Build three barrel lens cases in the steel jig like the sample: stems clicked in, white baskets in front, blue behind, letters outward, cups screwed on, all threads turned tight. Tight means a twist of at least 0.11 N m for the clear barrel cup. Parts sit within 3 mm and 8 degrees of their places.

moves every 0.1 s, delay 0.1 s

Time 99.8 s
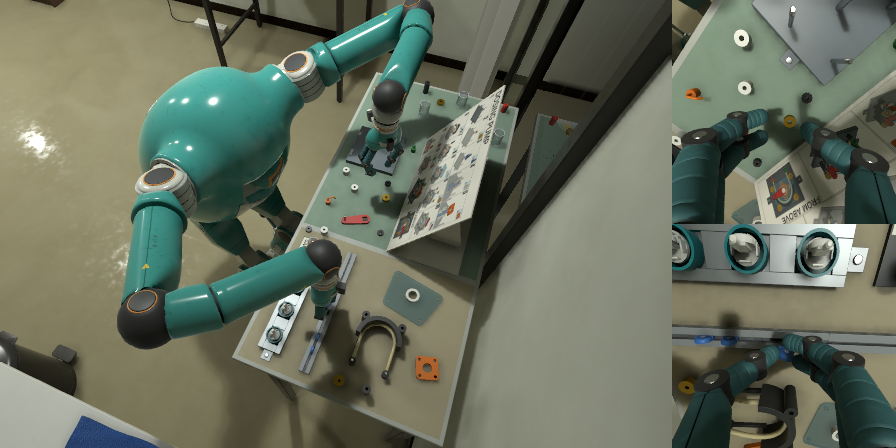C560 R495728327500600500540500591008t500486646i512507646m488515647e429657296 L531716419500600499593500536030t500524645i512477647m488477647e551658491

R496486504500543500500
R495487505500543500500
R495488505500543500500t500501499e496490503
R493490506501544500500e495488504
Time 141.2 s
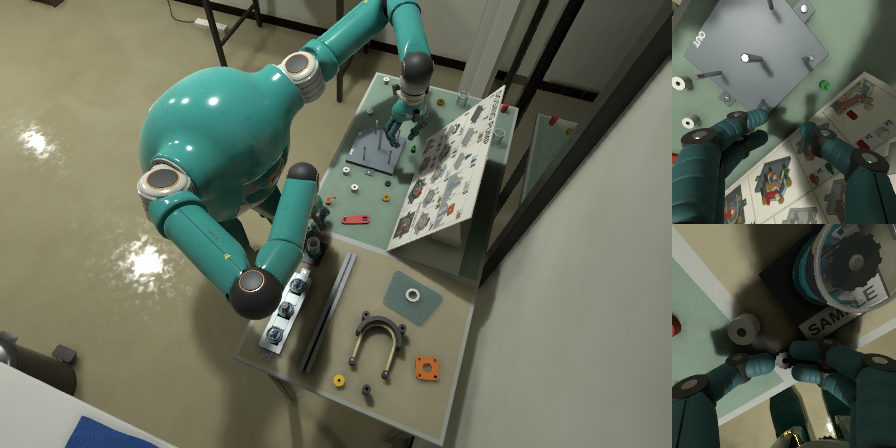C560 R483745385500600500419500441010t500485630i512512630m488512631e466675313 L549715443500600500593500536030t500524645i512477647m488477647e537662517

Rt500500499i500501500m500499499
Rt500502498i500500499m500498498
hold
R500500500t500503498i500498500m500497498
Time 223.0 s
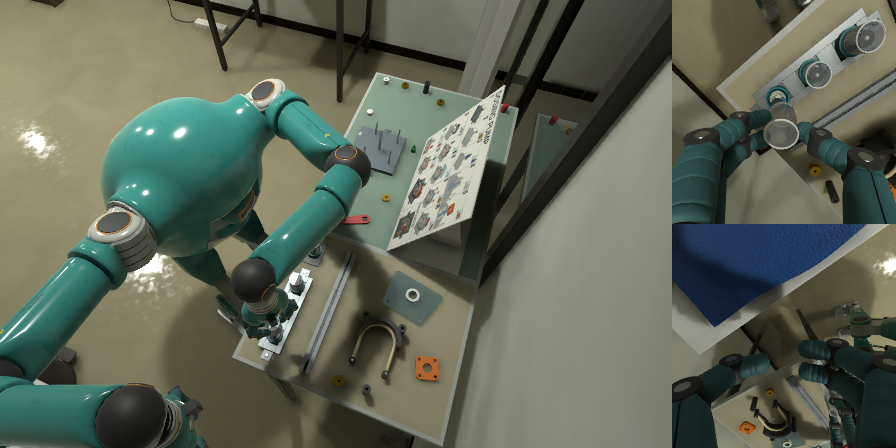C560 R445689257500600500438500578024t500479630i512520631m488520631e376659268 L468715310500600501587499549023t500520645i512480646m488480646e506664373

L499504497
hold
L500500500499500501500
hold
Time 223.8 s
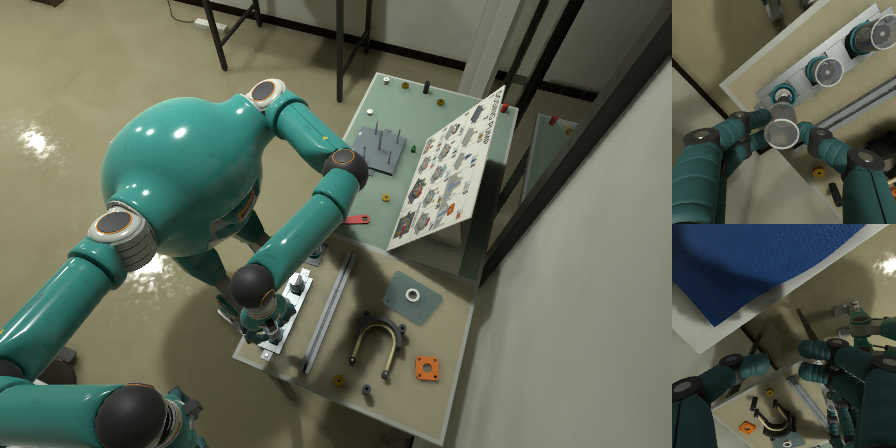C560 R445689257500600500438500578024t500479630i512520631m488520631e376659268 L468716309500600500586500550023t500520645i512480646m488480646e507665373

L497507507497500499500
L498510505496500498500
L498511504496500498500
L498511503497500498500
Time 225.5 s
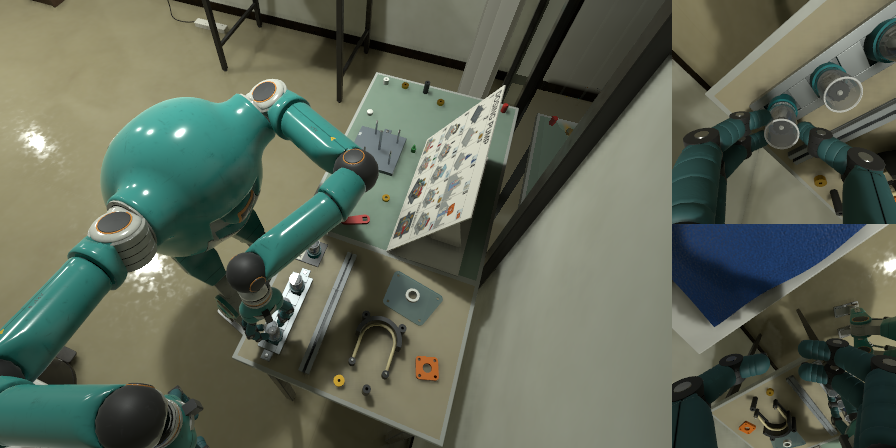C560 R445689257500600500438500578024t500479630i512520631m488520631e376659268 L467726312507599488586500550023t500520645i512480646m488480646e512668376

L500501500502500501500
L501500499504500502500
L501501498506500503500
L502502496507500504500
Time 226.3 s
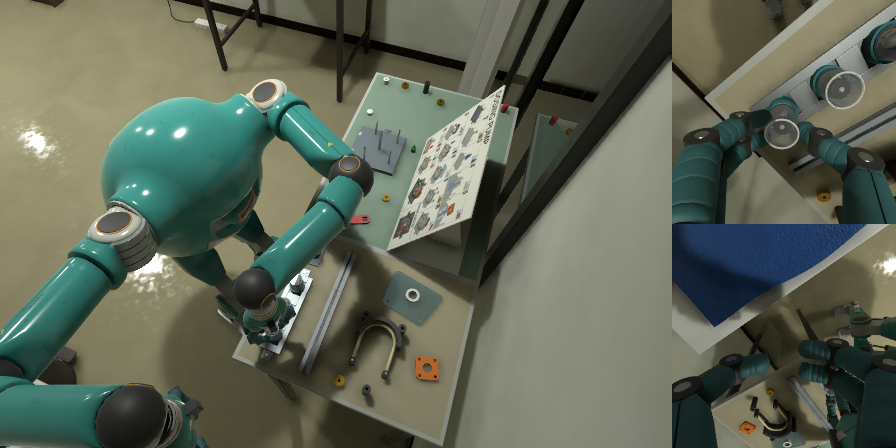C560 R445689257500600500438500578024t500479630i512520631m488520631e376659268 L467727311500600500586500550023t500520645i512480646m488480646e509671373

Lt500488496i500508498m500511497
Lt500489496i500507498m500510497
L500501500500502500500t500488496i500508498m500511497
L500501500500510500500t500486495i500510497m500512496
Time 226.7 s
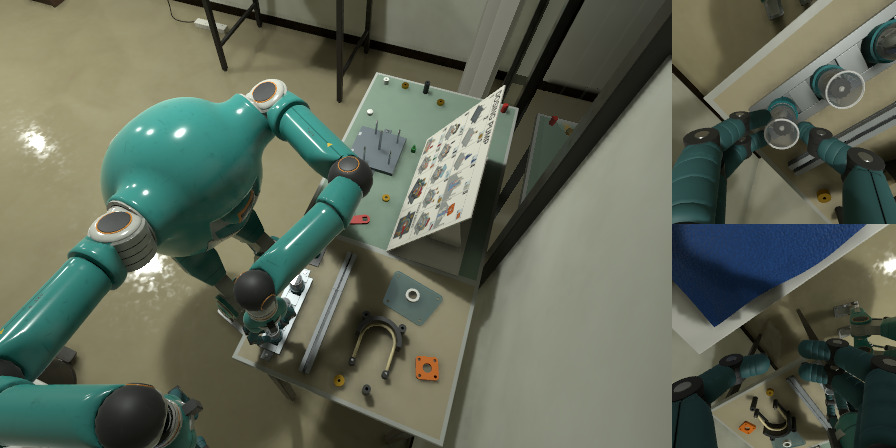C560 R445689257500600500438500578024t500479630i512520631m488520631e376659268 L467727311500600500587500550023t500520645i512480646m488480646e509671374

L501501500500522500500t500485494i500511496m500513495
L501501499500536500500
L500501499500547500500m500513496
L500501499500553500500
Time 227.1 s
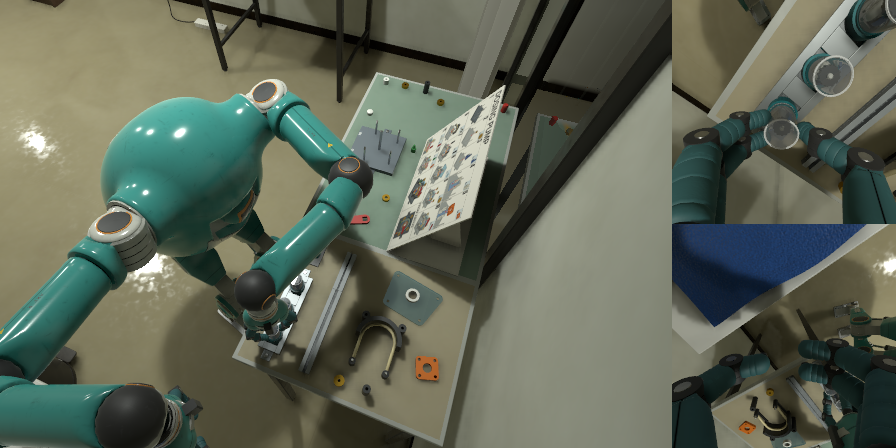C560 R445689257500600500438500578024t500479630i512520631m488520631e376659268 L467728311500600500599500511023t500520645i512480646m488480646e509672373

L500500499500555500500
L500500499500557500500
L499501499499557500500
L499501499499556500500
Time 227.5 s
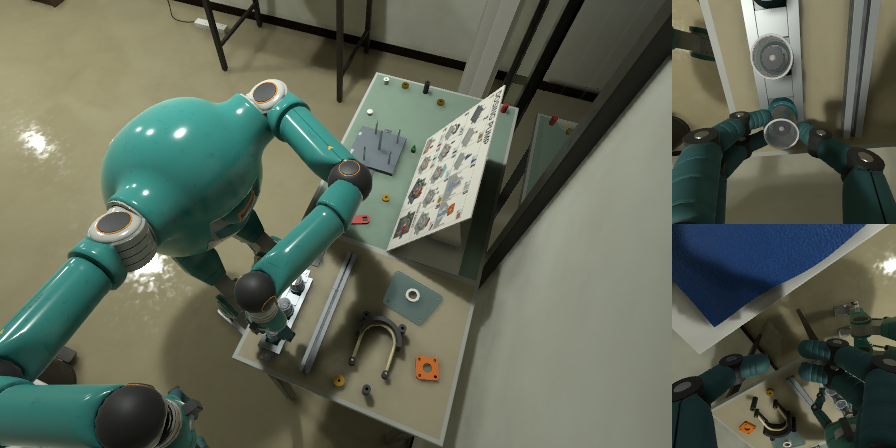C560 R445689257500600500438500578024t500479630i512520631m488520631e376659268 L467728311500600501575501434023t500520645i512480646m488480646e509674373

L499500499500556499500
L500500499500556499500
L500500500500555500500
L500501501499556500500
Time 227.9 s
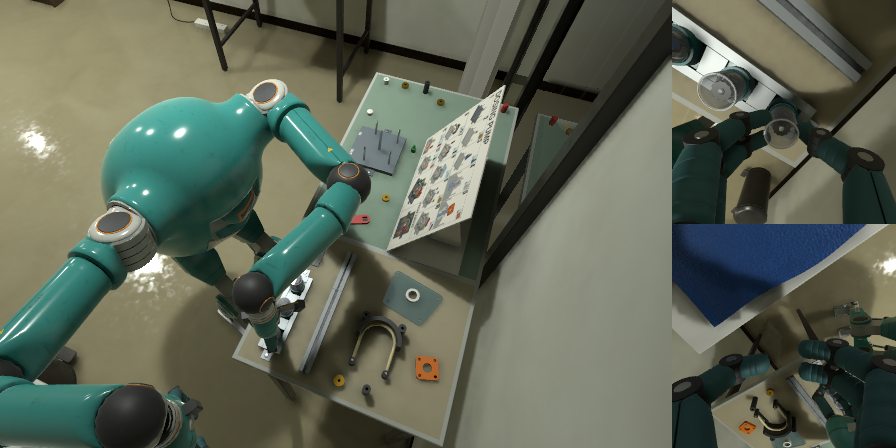C560 R444689257500600500438500578024t500479630i512520631m488520631e376659268 L467728310500600501500501400023t500520645i512480646m488480646e508675372

L499501500499556500500
L500500500500556500500
L500501500500556500500
L500501500499556500500
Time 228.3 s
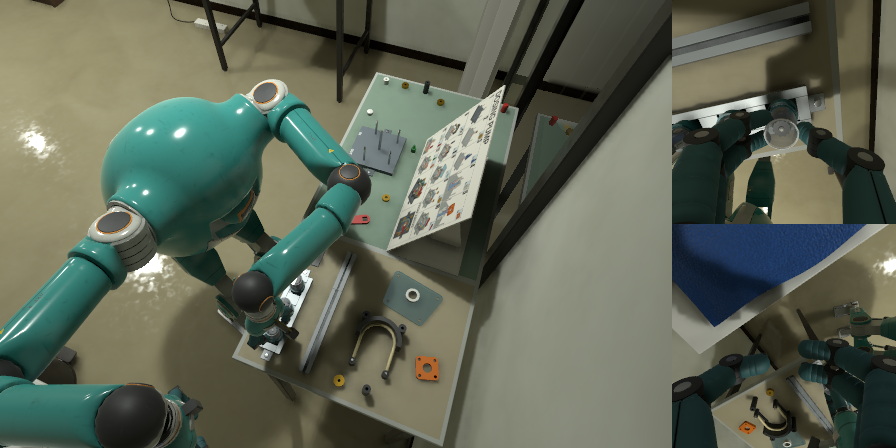C560 R444689257500600500438500578024t500479630i512520631m488520631e376659268 L467728311500600500425500433023t500520645i512480646m488480646e508676372

L500501501499556499500
L500501501500556499500
L500501501500556500500
L501500500500556500500
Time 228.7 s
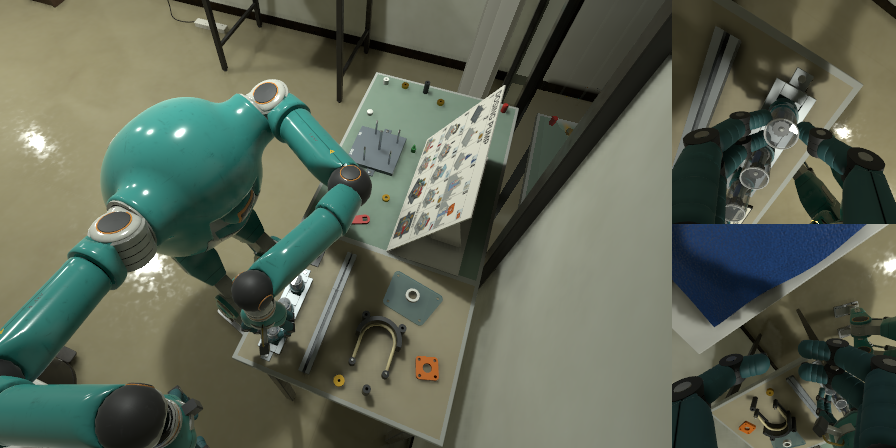C560 R444689257500600500438500578024t500479630i512520631m488520631e376659268 L466728311500600500401500512023t500520645i512480646m488480646e509677373

L501500500499556500500
L501501500499556499500
L501501500500556499500
L501501500500556500500
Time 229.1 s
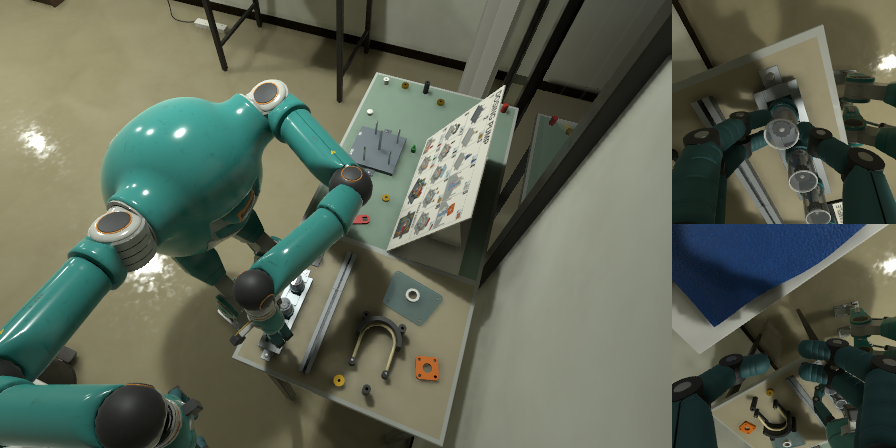C560 R445689257500600500438500578024t500479630i512520631m488520631e376659268 L467728311500600499443501582023t500520645i512480646m488480646e509678373

L501500500500554500500
L501500500499548500500
L500501499500540500500
L500501499500528500500t500488496i500509497m500512496
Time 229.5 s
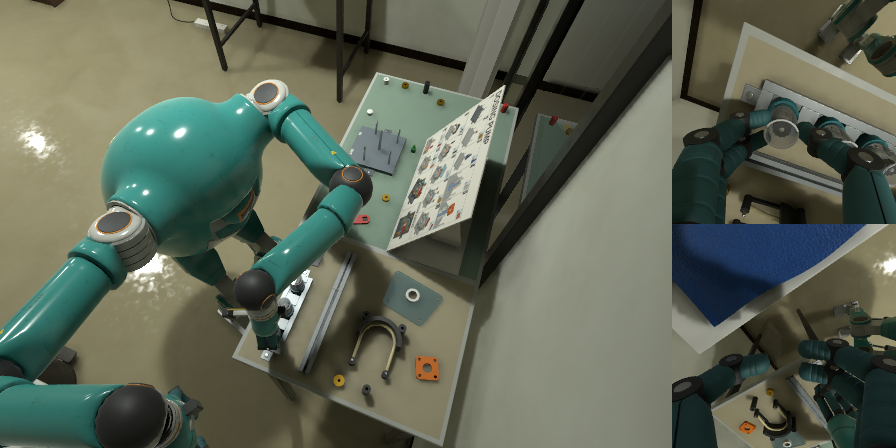C560 R445689257500600500438500578024t500479630i512520631m488520631e376659268 L467728311499600499515501599023t500520645i512480646m488480646e509679373

L500500500500519500500t500489497i500508498m500510497
L500500500500510500500t500490497i500507498
hold
L500501500
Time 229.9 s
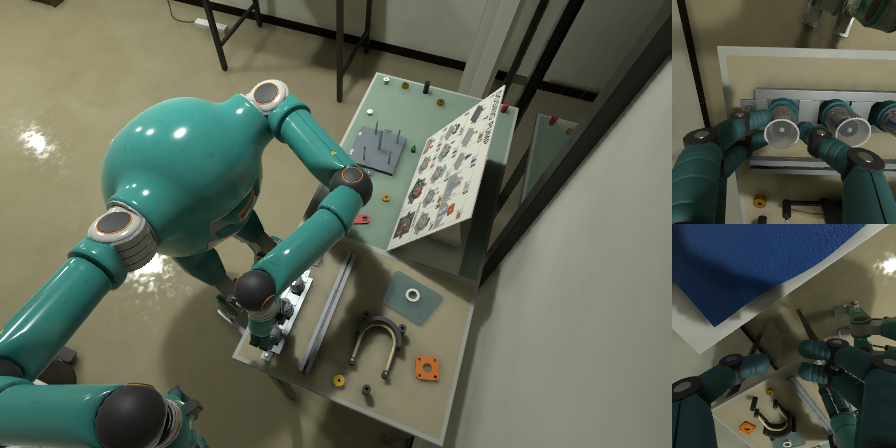C560 R445689257500600500438500578024t500479630i512520631m488520631e376659268 L467728311499600500539500592023t500520645i512480646m488480646e509679373

hold
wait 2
Lt500495498i500504499m500505498
Lt500501500i500501500m500501500
Lt500501500i500498500m500498500
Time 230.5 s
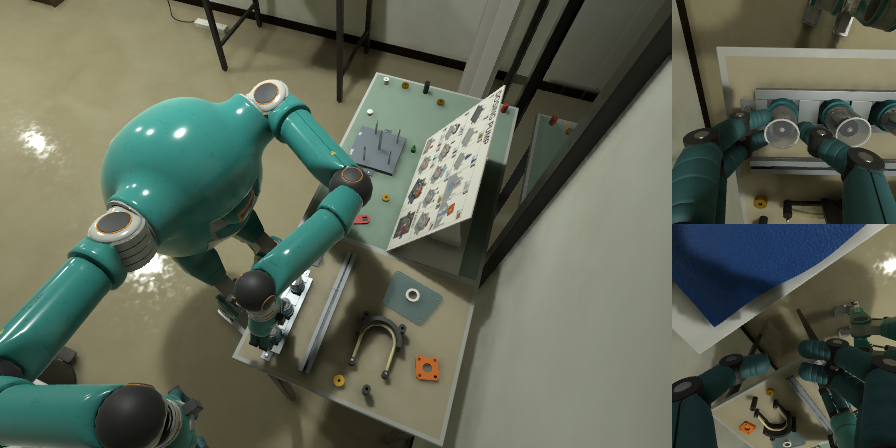C560 R445689257500600500438500578024t500479630i512520631m488520631e376659268 L467728311500600500538500592024t500521645i512480646m488480646e509679373

Lt500502500i500497500m500497500
Lt500503500i500496500m500496500
Lt500504500i500496500m500496500
Lm500498500
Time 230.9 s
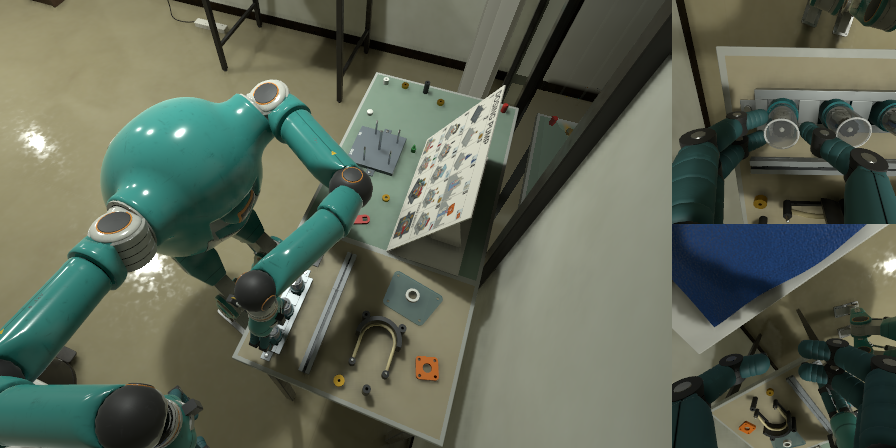C560 R445689257500600500438500578024t500479630i512520631m488520631e376659268 L467728311500600500538500592032t500525646i512476646m488476646e509679373

Lt500502500i500499500m500499500
L500499500500494500500m500499500
L500500500500484500500
L500500500500470500500i500499500
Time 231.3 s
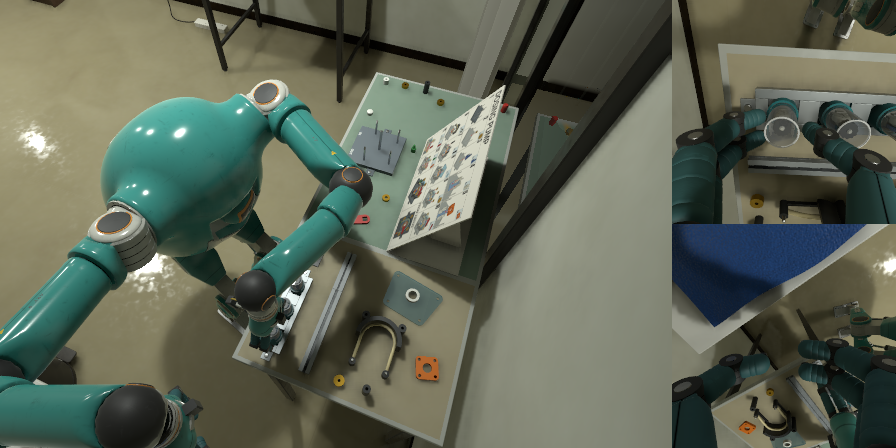C560 R445689257500600500438500578024t500479630i512520631m488520631e376659268 L467728311500600500528500596035t500527646i512475646m488474646e509679373

L499500500500457500500
L499500500500449500500
L499500500500445500500
L499500500500444500500
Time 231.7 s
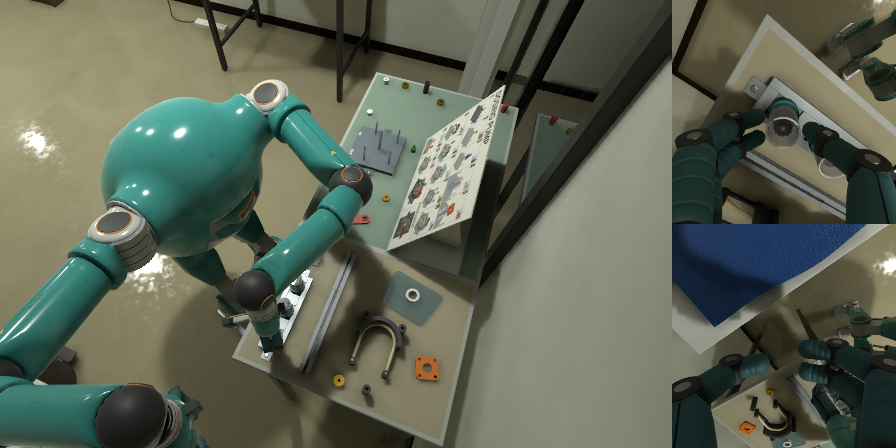C560 R445689257500600500438500578024t500479630i512520631m488520631e376659268 L467728311500600500456500590036t500527646i512474646m488474646e509678373

L500500499500444500500
L500500499500443500500
L500500499500443501500
L500500500500443501500
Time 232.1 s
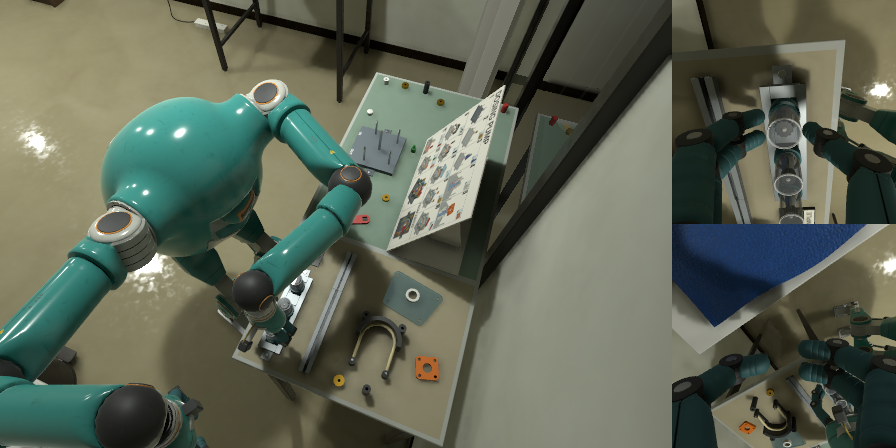C560 R445689257500600500438500578024t500479630i512520631m488520631e376659268 L466728311500600500403500526036t500527646i512474646m488474646e509677373

L500500500501443500500
L500500499501443500500
L500500499500444500500
L500500499500444500500
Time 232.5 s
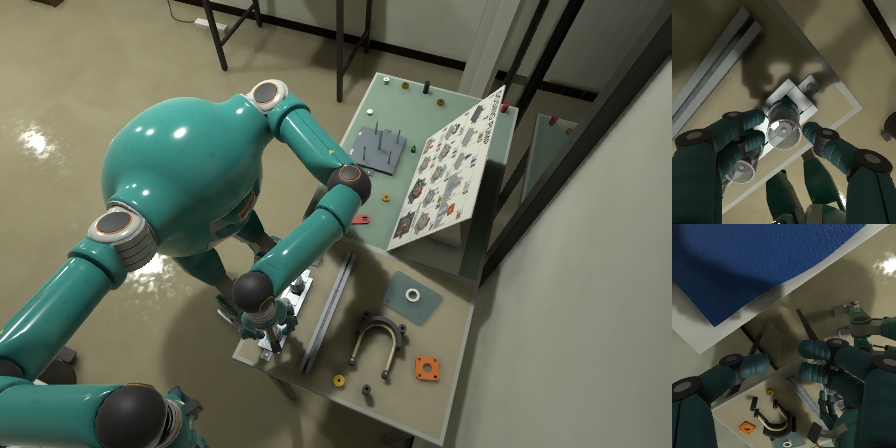C560 R445689257500600500438500578024t500479630i512520631m488520631e376659268 L467728311500600500417500444036t500527646i512474646m488474646e509677372

L500500500500443500500
L500500500500443500500
L501500500500444500500
L502500500500444500500
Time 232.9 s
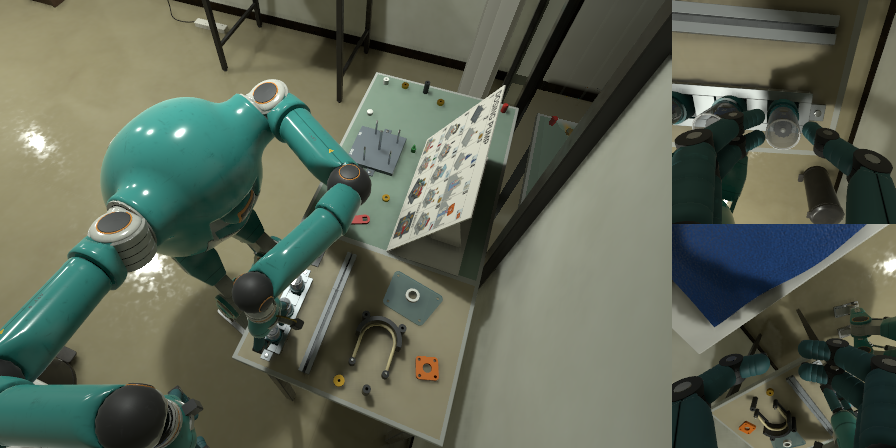C560 R445689257500600500438500578024t500479630i512520631m488520631e376659268 L467728311500600500488500401036t500527646i512474646m488474646e508676373

L501500500500444500500
L501500500500448501500
L501500500500455501500
L500500500501465500500
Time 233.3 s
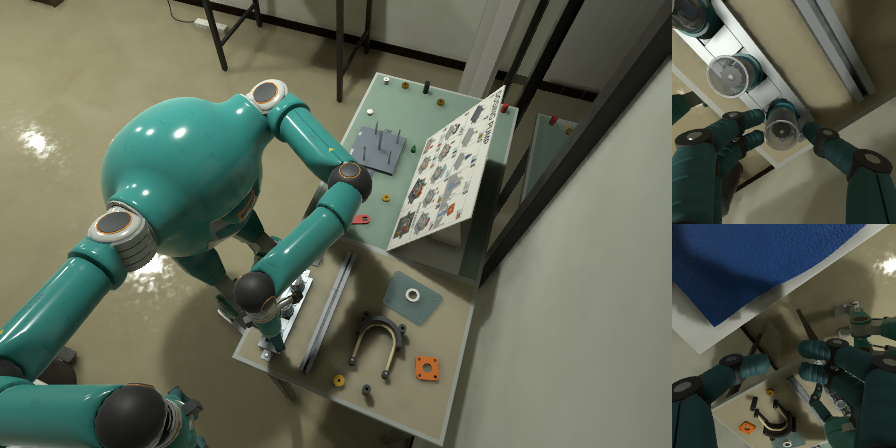C560 R445689257500600500438500578024t500479630i512520631m488520631e376659268 L467728311500600500560500420036t500527646i512474646m488474646e509675373

L499500500501476500500
L499500500500486500500
hold
hold
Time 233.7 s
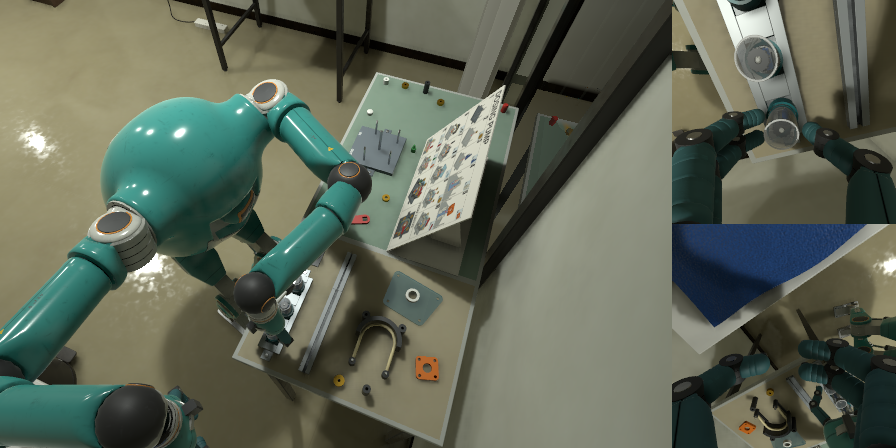C560 R445689257500600500438500578024t500479630i512520631m488520631e376659268 L467728311500600500578500437036t500527646i512474646m488474646e509674373

hold
Lt500495500i500504500m500505500
hold
Lt500495500
Lt500495500i500504500m500505500
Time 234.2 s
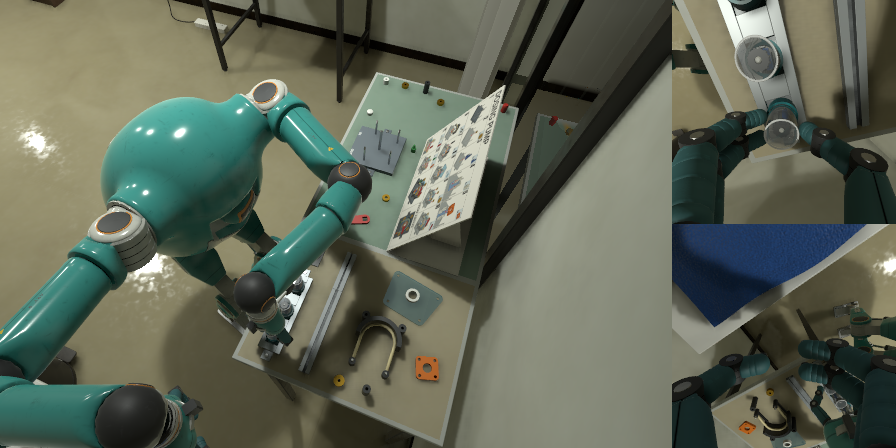C560 R445689257500600500438500578024t500479630i512520631m488520631e376659268 L467728311500600500578500437028t500522646i512477646m488478647e509674373

Lt500497500i500504501m500501500
Lt500500499m500499500
Lt500495498i500502499m500504499
Lt500489496i500506497m500509497
Lt500487496i500507497m500511497
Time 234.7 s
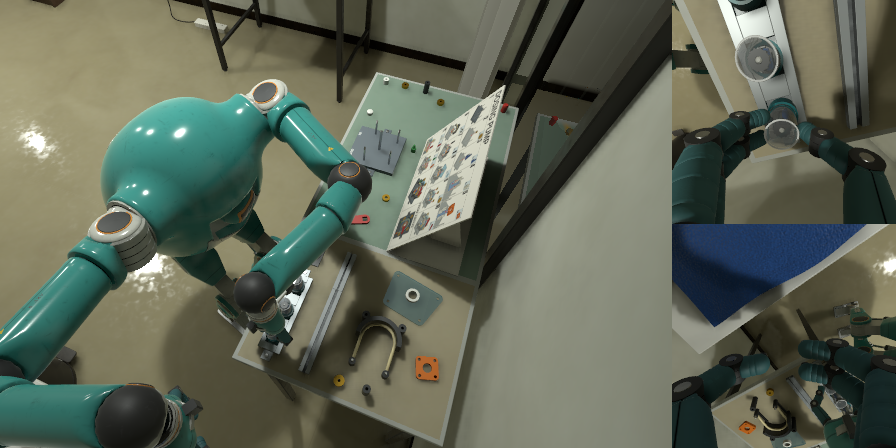C560 R445689257500600500438500578024t500479630i512520631m488520631e376659268 L467728311500600500578500437025t500520645i512479646m488479647e509674373

Lm500510497
Li500507498
Li500508498
hold
Lt500488496m500511497
hold
L500500500500506500500i500509497
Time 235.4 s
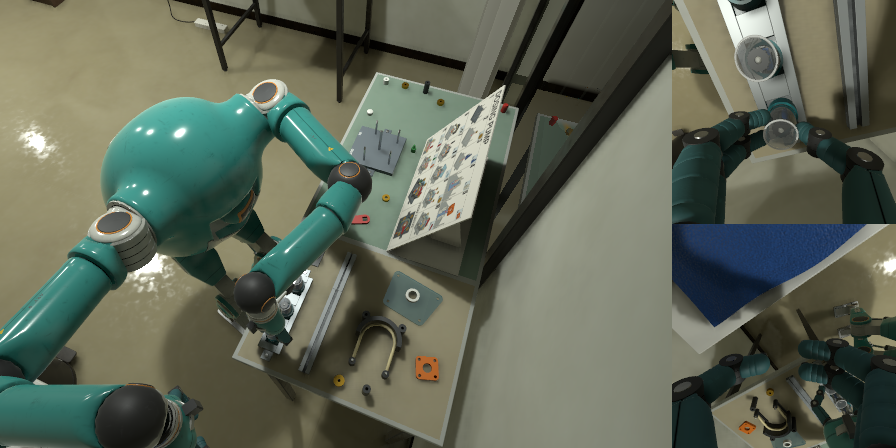C560 R445689257500600500438500578024t500479630i512520631m488520631e376659268 L467728311500600500578500437023t500519645i512479646m488479647e509674373

L500500500500516500500t500487495
L500500500500529500500m500512496
L500500500500543500500i500510497
L500501500500552500500
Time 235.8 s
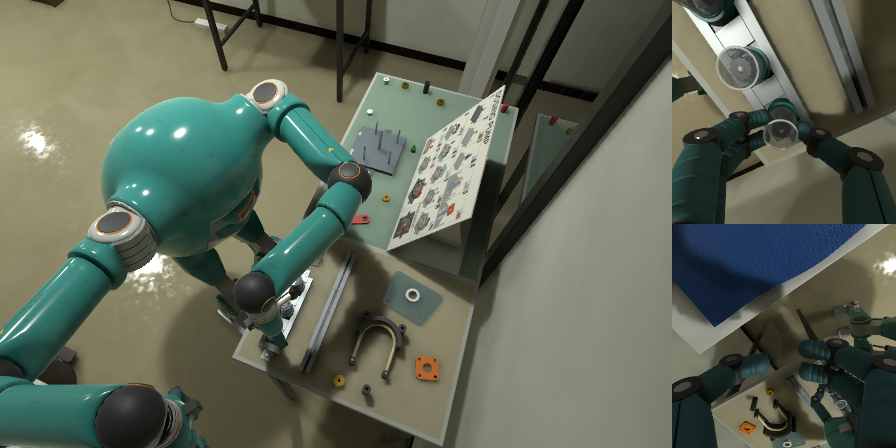C560 R445689257500600500438500578024t500479630i512520631m488520631e376659268 L467728311500600501544500410023t500519645i512479646m488479646e509675373

L499501500500556500500t500486495m500513496
L499501500499557500500t500485494i500511496
L500501500499557500500
L500500500500557499500
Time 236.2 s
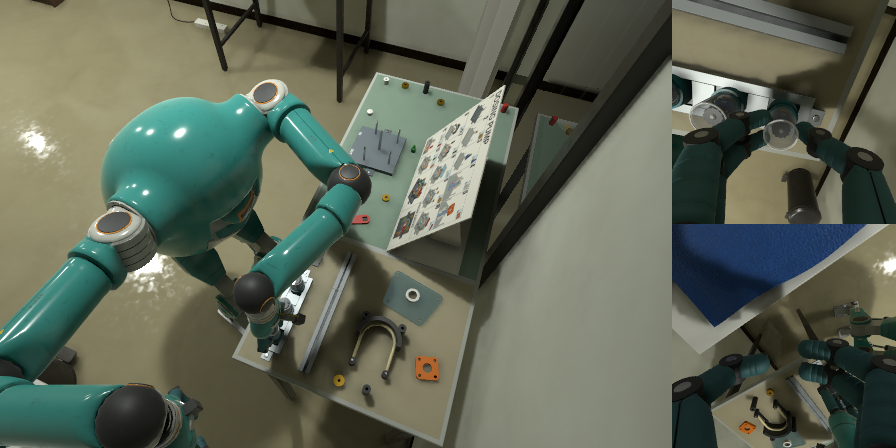C560 R445689257500600500438500578024t500479630i512520631m488520631e376659268 L467729310500600500462500408023t500519645i512480646m488479646e509676373

L500500501500557499500
L500501501500557500500
L500501501500557500500
L500501501499557500500
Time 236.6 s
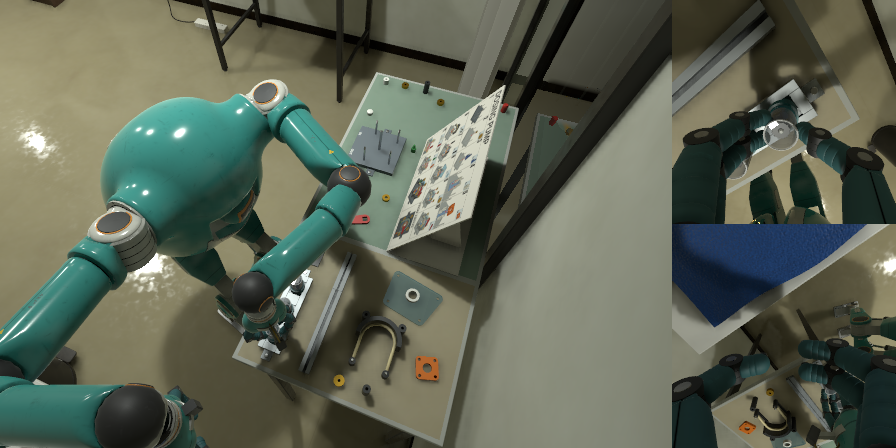C560 R444689257500600500438500578024t500479630i512520631m488520631e376659268 L466729311500600500405500469023t500519645i512480646m488479646e509677372

L501501501499558500500
L501501500500557500500
L501501500500557499500
L501501500500557499500
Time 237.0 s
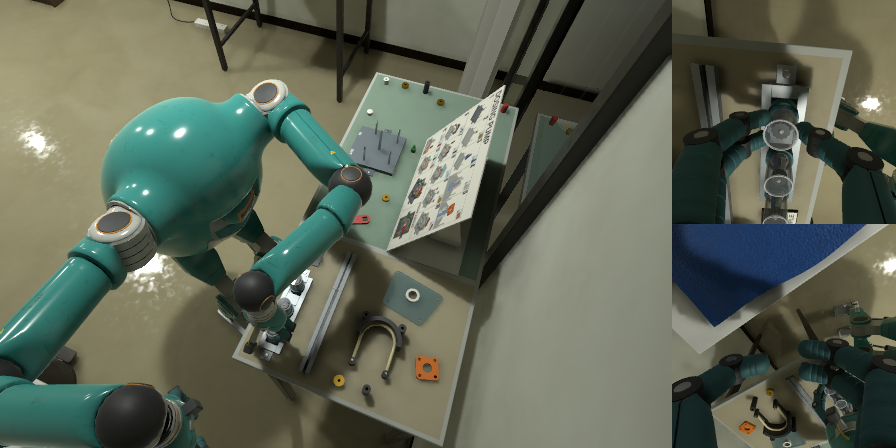C560 R444689257500600500438500578024t500479630i512520631m488520631e376659268 L466729311500600500415500552023t500519645i512480646m488479646e509678373

L501501500500557500500
L501501500499553500500
L501501500499545500500
L501501500500535500500
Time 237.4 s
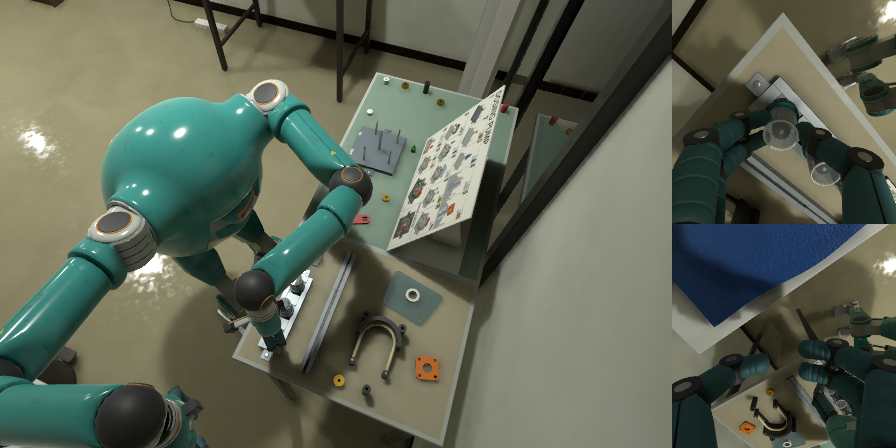C560 R445689258500600500438500578024t500479630i512520631m488520631e376659268 L467729311500600500476500597023t500519645i512480646m488479646e510679373

L501501499500524500500
L501501499500514500500
L500501499500506500500
hold
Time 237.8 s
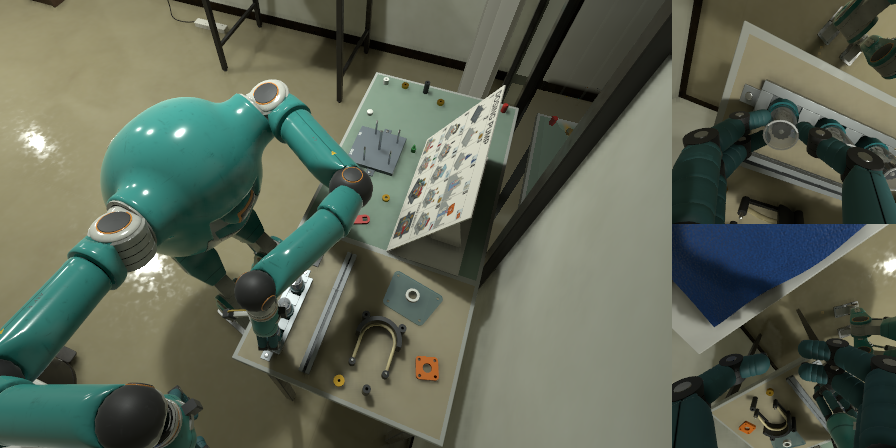C560 R444689258500600500438500578024t500479630i512520631m488520631e376659268 L467729311500600500500500600023t500519645i512480646m488479646e509679373

hold
Lt500492497i500506498m500507498
L500500500t500501500i500500501m500501500
Lt500501500i500498500m500498500
Lt500502500i500497500m500497500
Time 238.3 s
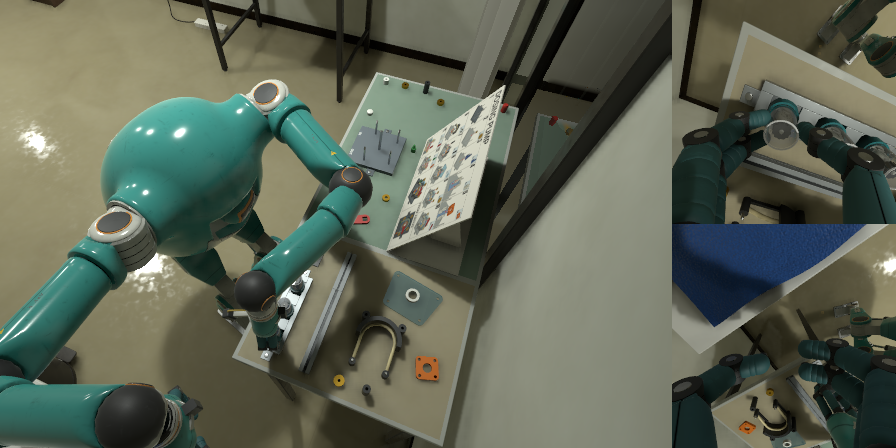C560 R445689257500600500438500578024t500479630i512520631m488520631e376659268 L467729311500600500500500600025t500521645i512479646m488479647e509679373

L500500500t500503500i500496500m500496500
L500498500t500509500i500492500m500492500
L500491500t500511500i500491500m500491500
L500482500t500508500i500494500
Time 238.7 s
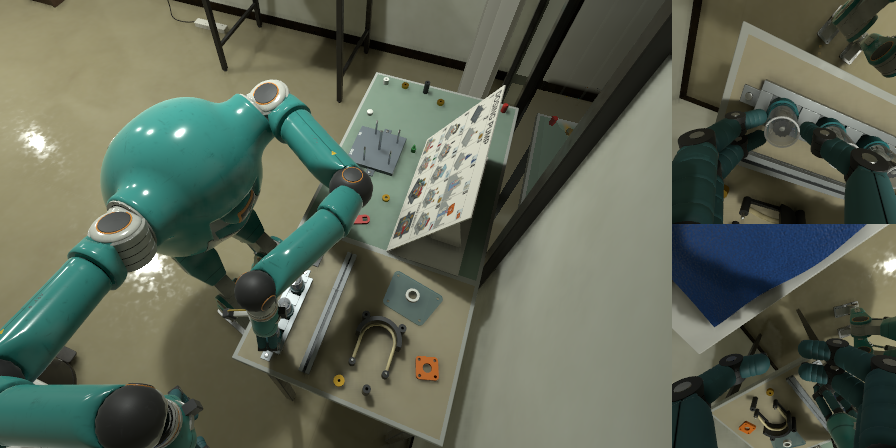C560 R445689257500600500438500578024t500479630i512520631m488520631e376659268 L467728311500600500500500600037t500527645i512473646m488473647e509678373

L499472500i500497500
L497464502
L492463506
L487466510e494475501
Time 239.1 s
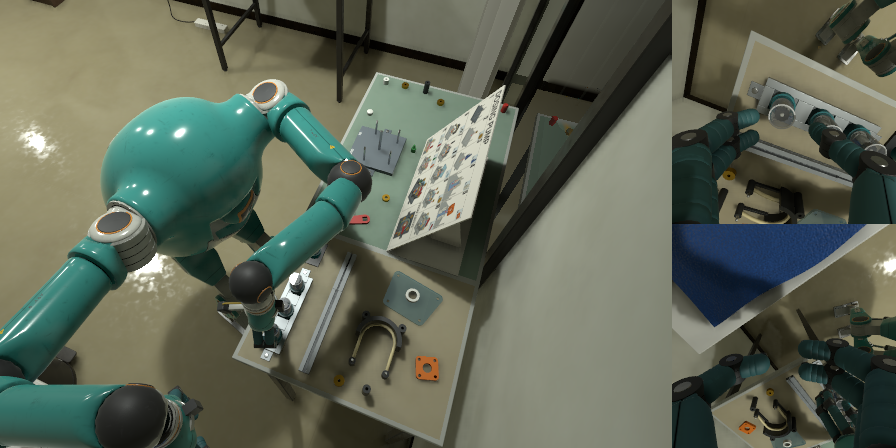C560 R445689257500600500438500578024t500479630i512520631m488520631e376659268 L466715312499600500500500600048t500533645i512469646m488468647e508670373

L484474512e495474503
L484482511e495481502
L488489509e497490501
L493494506500500500500e498495500
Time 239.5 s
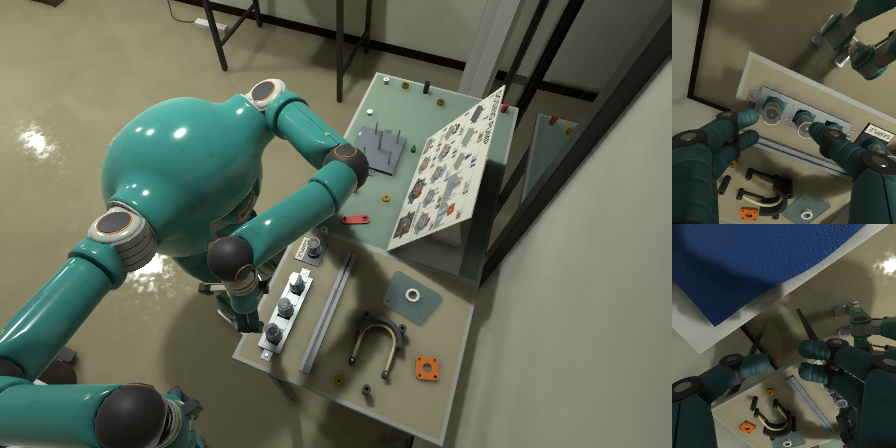C560 R445689257500600500438500578024t500479630i512520631m488520631e376659268 L459705317500600500500500600048t500533645i512469646m488468647e506662374

L497497502
hold
hold
L500500500
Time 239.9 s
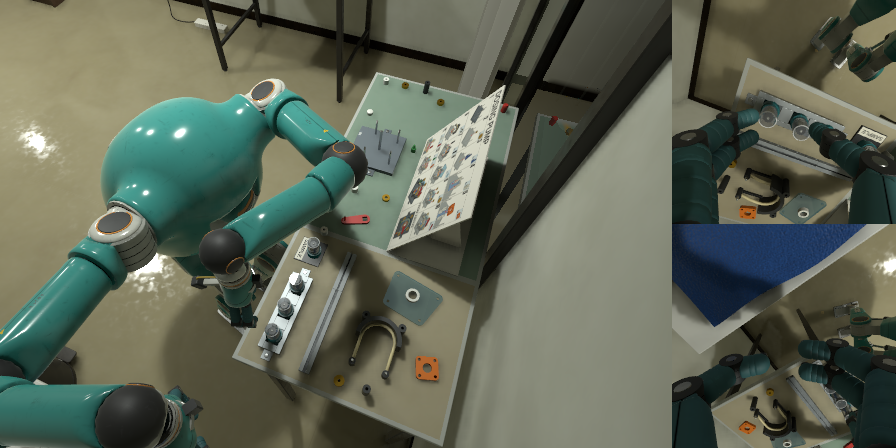C560 R445689257500600500438500578024t500479630i512520631m488520631e376659268 L458703318500600500500500600048t500533645i512469646m488468647e506661374

hold
hold
hold
hold
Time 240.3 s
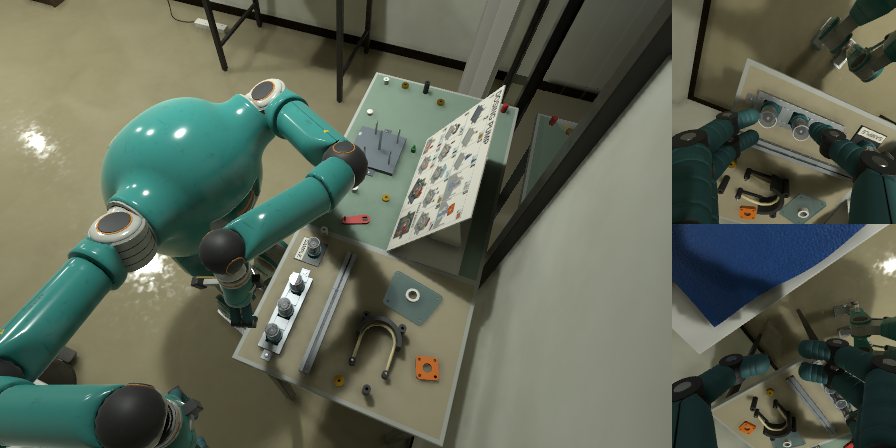C560 R445689257500600500438500578024t500479630i512520631m488520631e376659268 L458703318500600500500500600048t500533645i512469646m488468647e506661374

hold
hold
hold
hold
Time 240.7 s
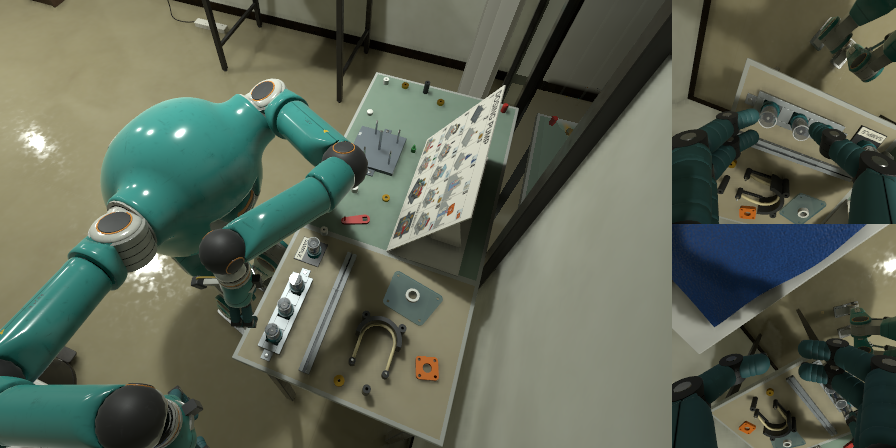C560 R445689257500600500438500578024t500479630i512520631m488520631e376659268 L458703318500600500500500600048t500533645i512469646m488468647e506661374

done
